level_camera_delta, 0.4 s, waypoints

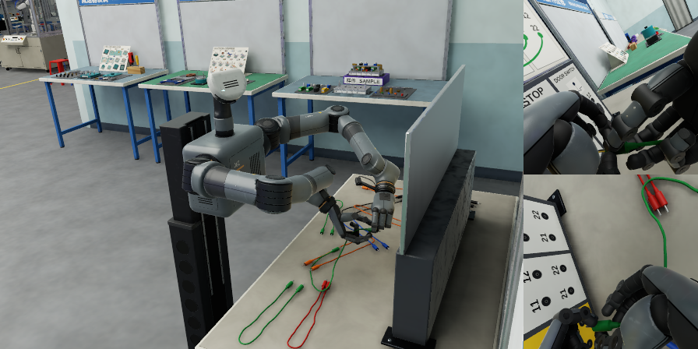R 292 774 1349, 98 11 -16, -16 91 -38, 22, tips 17 28 123, 25 68 124, 6 66 124, -13 41 67. L 313 782 1332, -17 93 -32, 14 34 93, 0, tips 17 -34 107, 25 -56 108, 6 -45 63, -14 -43 56. Base. Camera 921, -2 39 92, 100 6 0

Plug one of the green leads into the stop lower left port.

R500500500500500500491t500504500i500496499m500495500r500499499 L500500500500500500501t502491497i499508496m500500500r500500500 B500500500
